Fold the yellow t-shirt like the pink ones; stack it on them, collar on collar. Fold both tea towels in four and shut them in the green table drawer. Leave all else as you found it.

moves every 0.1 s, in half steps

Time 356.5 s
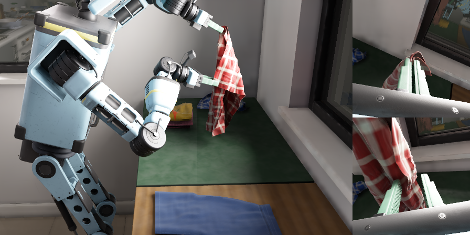C522 R541613620590531529531500405036e478638540 L546566632582550527531500405003e474531690

R524508510
R516506507
R506502503500498500497
hold
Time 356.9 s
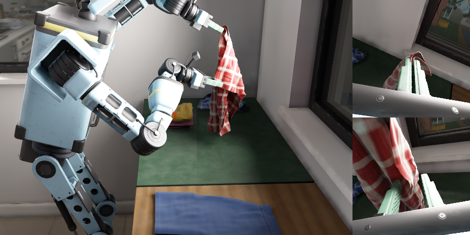C522 R544614622590531530531500405034e479638541 L546566632582550527531500405003e474531690

R499500499500500500466
R499500499
R500500500
hold
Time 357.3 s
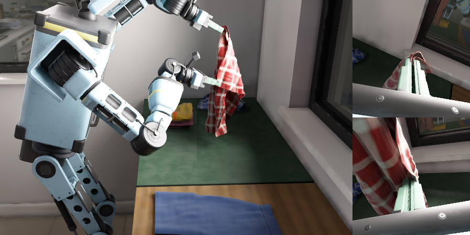C522 R544614621590531530531500405002e479638541 L546566632582550527531500405003e474531690

hold
hold
hold
hold
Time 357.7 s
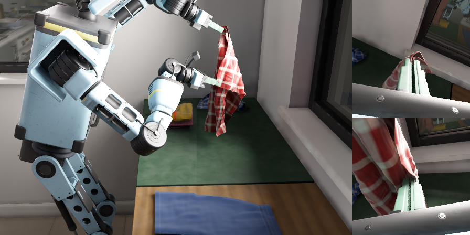C522 R544614621590531530531500405002e479638541 L546566632582550527531500405003e474531690

hold
hold
hold
hold
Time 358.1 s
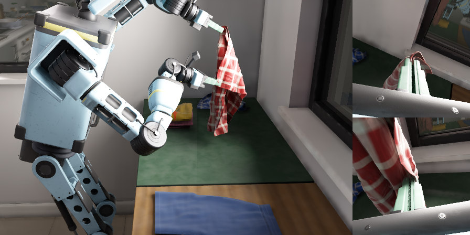C522 R544614621590531530531500405002e479638541 L546566632582550527531500405003e474531690

hold
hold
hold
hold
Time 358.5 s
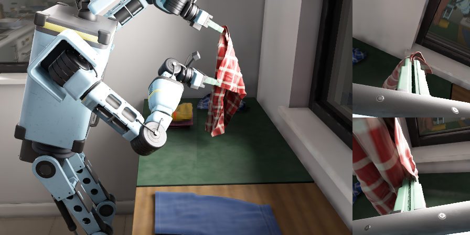C522 R544614621590531530531500405002e479638541 L546566632582550527531500405003e474531690

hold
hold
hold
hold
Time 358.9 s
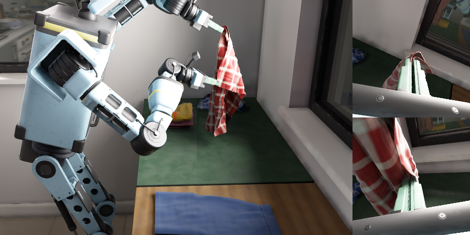C522 R544614621590531530531500405002e479638541 L546566632582550527531500405003e474531690

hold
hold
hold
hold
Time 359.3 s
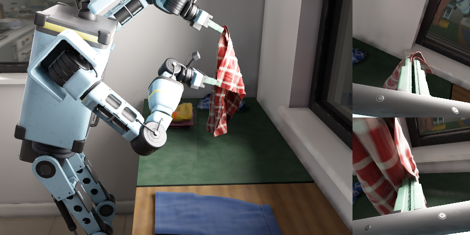C522 R544614621590531530531500405002e479638541 L546566632582550527531500405003e474531690

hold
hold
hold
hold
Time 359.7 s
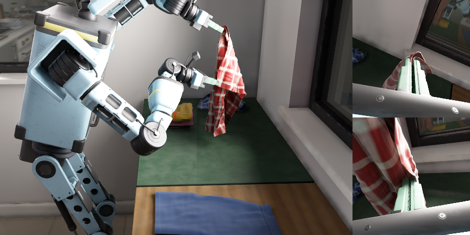C522 R544614621590531530531500405002e479638541 L546566632582550527531500405003e474531690

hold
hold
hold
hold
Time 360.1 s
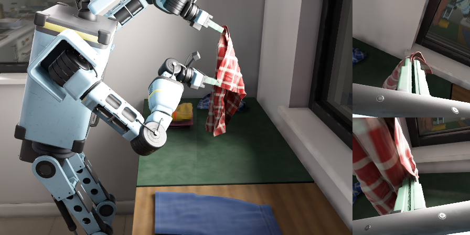C522 R544614621590531530531500405002e479638541 L546566632582550527531500405003e474531690

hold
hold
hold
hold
R497496489496492499500 L496500499503510500500
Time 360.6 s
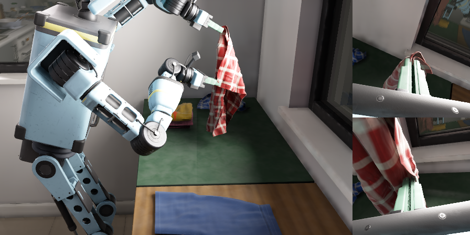C522 R544614621590531530531500405002e479638541 L546566632582550527531500405003e474531690

R491492477493486499500 L492502500506520500500
R491490472492482500500e506484445 L489500500507526498500
R491490475492482500500e508480446 L490500499508526500500
R493488473490482499500 L490500499507526501500
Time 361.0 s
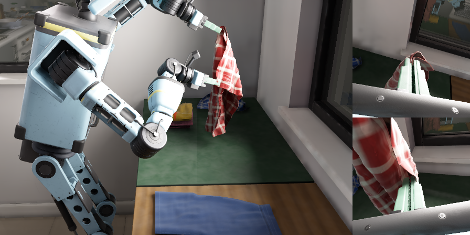C522 R542612616586533538542494409002e480635531 L543566632586549515514505401003e472532697

R491486472490482499500 L490500499507526501500
R493486470492482500500 L490500499507526501500e485502536
R493486470492482500500 L490502499508526500500e485504536
R493484470492482500500 L490502499507526498500e488508533
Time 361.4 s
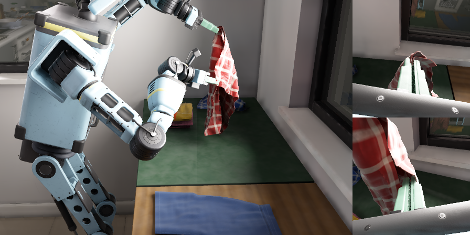C522 R541609610581535547554488416002e480631520 L541566632587549501495511401003e469533705

R493482470492482500500 L490502499506526500500e488510536
R491478469492482500500 L490498499507526501500
R491478469492482500500 L490500499507526501500
R493478470490482502500 L490504499507526501500
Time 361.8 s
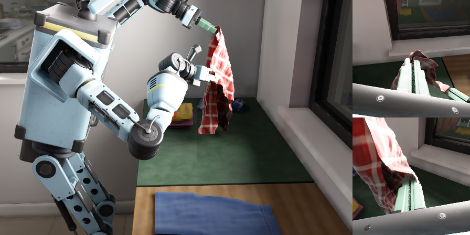C522 R539605603574538555564483425002e479624509 L539566631586549486476516404003e466535712

R493476470490482499500 L490500499508526500500
R493476473490482499500 L490500499508528500500
R493474470492482500500 L489500497506528500500
R494470472492482500500 L490500499506526500500e485508524
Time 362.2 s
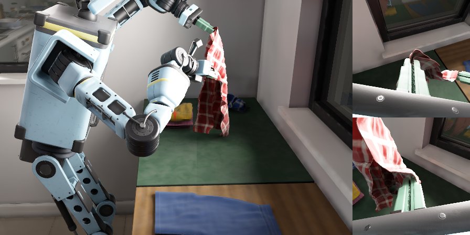C522 R537599597567542561573478436002e478616501 L537567631582551472457521412003e464538719

R493472473492482500500 L490500499508526500500
R493470473492482500500 L490500499508526500500
R493468476492482500500 L490500499506526500500
R491468477492482500500 L490500499506526500500
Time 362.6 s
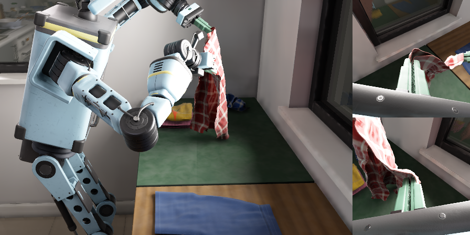C522 R536593591558547567581474448002e477608494 L535567631575552460441525423003e461540724

R493468479490482499500 L490500499507526501500
R491468480490482499500 L490500499507526501500
R493468482490482502500 L490500499508526500500
R493468482492482500500 L490500499508526500500e495508511
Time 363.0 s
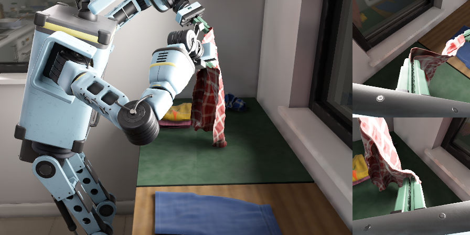C522 R534586587549551570587470461002e477602492 L532567630566555449428529438003e460543727

R493468482492482500500 L490500499507526501500e495508511
R493468485492482500500 L490500499506526500500
R493468487490482499500 L490502499508526500500
R491468489490484499500 L490502499508526500500
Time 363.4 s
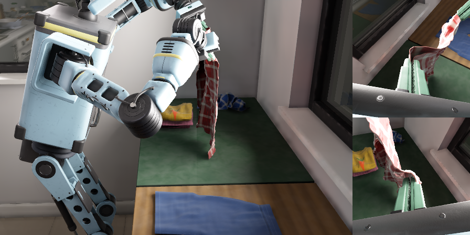C522 R532579583540556573591468475002e479597492 L530567630555559441417532454003e460546729

R491472489492484500500 L489500497508526500500
R493472490492482500500 L490500499507528498500
R491472492492482500500 L490502499507528501500
R490472493490482499500 L490502499507526501500
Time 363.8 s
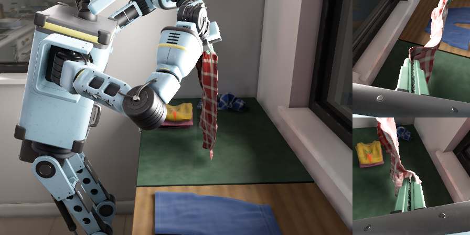C522 R530573581531561573594466489002e481592494 L528567630542562434410533474003e462550729

R491474494490482499500 L490500499507526498500
R493474493492482500500 L490500499507526498500e511508494
R491476494492484500500 L490500499507524501500e511504491
R494486497494490500500 L493500499504514501500
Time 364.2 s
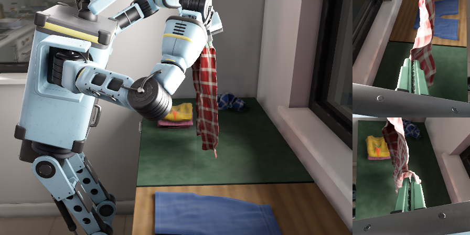C522 R529567580521566572594466504002e485587497 L526567630530566431406534493003e465552728

L497500500503506500500
R500500500 L500500500
L500500500500500500500
hold
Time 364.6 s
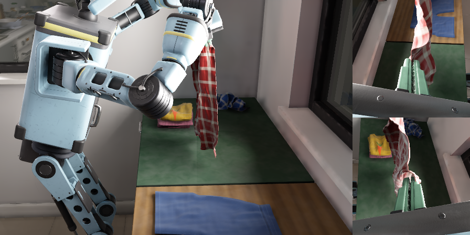C522 R528567580520566572594466505002e485587498 L526567630528567431406534495003e465552727

hold
L500500500
hold
hold
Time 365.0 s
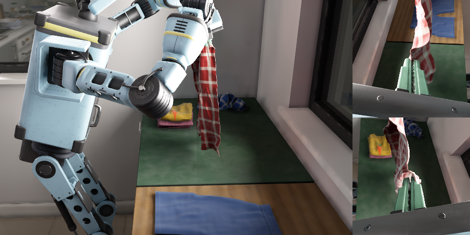C522 R528567580520566572594466505002e485587498 L526567630528566431406534495003e465552727

hold
hold
hold
hold
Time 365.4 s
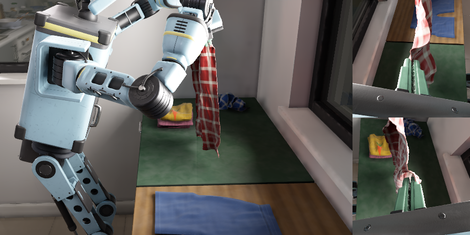C522 R528567580520566572594466505002e485587498 L526567630528566431406534495003e465552727

hold
hold
hold
hold
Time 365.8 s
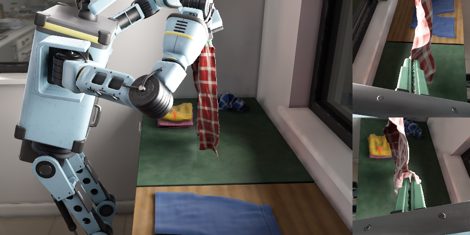C522 R528567580520566572594466505002e485587498 L526567630528566431406534495003e465552727

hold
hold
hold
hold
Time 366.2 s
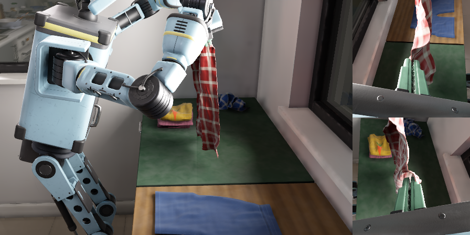C522 R528567580520566572594466505002e485587498 L526567630528566431406534495003e465552727

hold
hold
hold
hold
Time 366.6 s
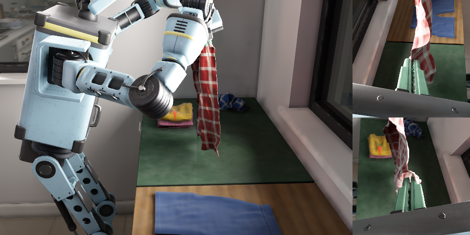C522 R528567580520566572594466505002e485587498 L526567630528566431406534495003e465552727

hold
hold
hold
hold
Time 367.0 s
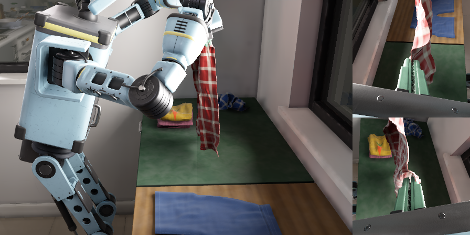C522 R528567580520566572594466505002e485587498 L526567630528566431406534495003e465552727

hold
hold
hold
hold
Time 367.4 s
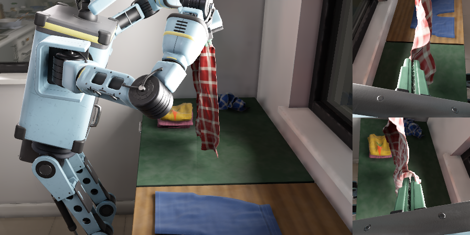C522 R528567580520566572594466505002e485587498 L526567630528566431406534495003e465552727

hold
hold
R502498507499500499500 L497520506492496503500
R504496513496502499500 L495540511483490506500
R506496517494502497500 L493548513479488507500
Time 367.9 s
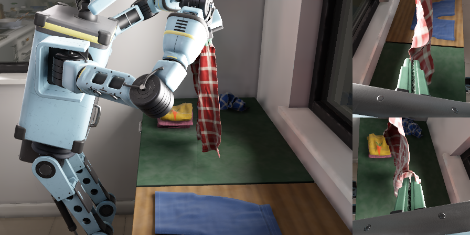C522 R529566581521567571594466505002e486586499 L525572631529563428406532490003e464556731

R506494517494502497500 L492546511479488507500
R504496515494502497500 L493546504479488507500e481530526
R504496513494502497500 L493544502477488509500
R506496511494502497500 L492542500477488509500
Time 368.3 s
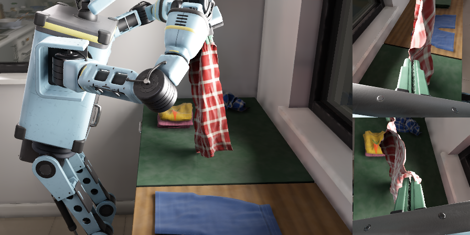C522 R530565584524570568593464505002e488583502 L523581632533552421406524477003e459563737

R504498513494502497500 L492544500480488509500
R504496513496502496500 L491546497483484506500
R504496513496502496500 L493546493486482506500
R504496510497502497500 L491542486489482506500
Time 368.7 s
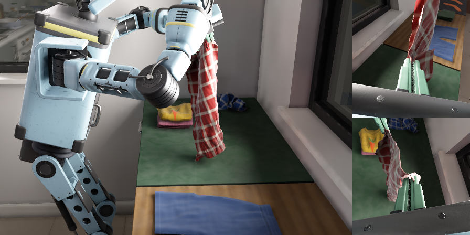C522 R531565587526572565592462505002e490581504 L521591631539543419408515463003e456568740

R504498510497502497500 L491536483490482504500
R503498508497502497500 L490536479492484506500
R503498508496500499500 L490534476492486506500
R504498507497500497500 L493532473490486504500
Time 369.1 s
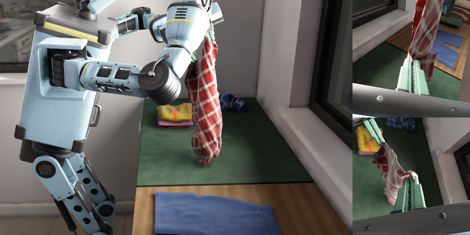C522 R532564589528573562592460505002e491579506 L519599627547540421412509453003e458569739

R506498508497502497500 L494532469492484503500
R503498508496502496500 L492532465492482503500
R502496507 L491530463490482504500
R503498506497502497500 L491528466490484504515
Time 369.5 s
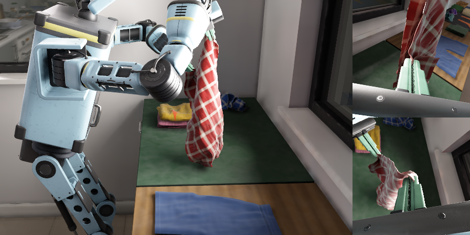C522 R532564591531574560591458505002e492578508 L517606619555536425419502442003e464585735

L494518480
L499506496497496500531
L497502503
L494506506500500500507
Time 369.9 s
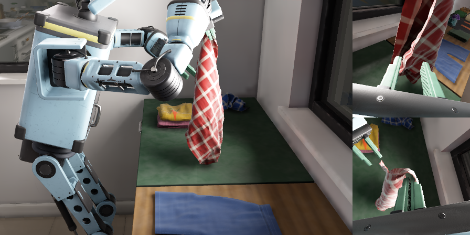C522 R533564591532574559590458505002e492578509 L516608617558534426421500438035e466591733

L486518514
L479530524501500499503
L475536529
L474536527500502500503
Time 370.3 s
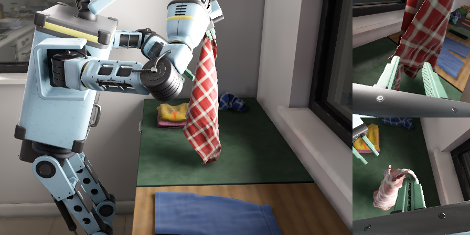C522 R533564591532574559590458505002e492578508 L512613621558534426421501438041e461594737

L474538527
L474538527500500500503
L476536527
L474536527500500500503
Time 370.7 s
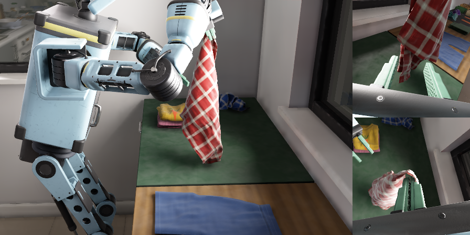C522 R533564591532574559590458505002e492578508 L507621627558534426421501438047e452599742

L474536527
L476534524
L486520514
hold
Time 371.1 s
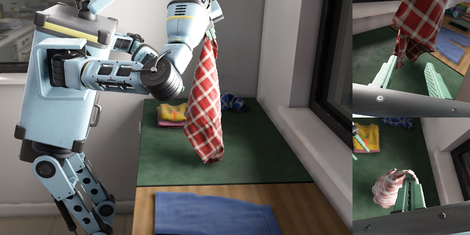C522 R533564591532574559590458505002e492578508 L502628632558534426421501438050e444601746

hold
hold
hold
hold
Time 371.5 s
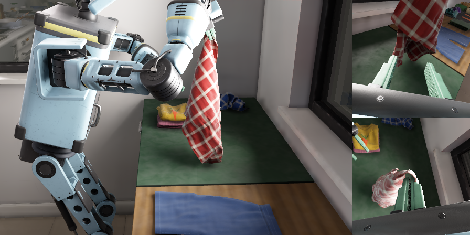C522 R533564591532574559590458505002e492578508 L502627632558534426421501439050e444601746

hold
hold
hold
hold
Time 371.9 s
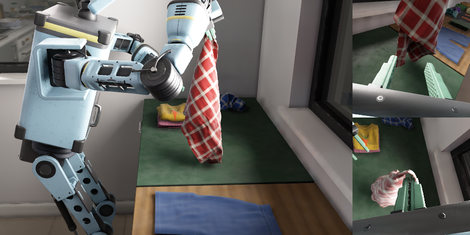C522 R533564591532574559590458505002e492578508 L502628632558534426421501439050e444601746

hold
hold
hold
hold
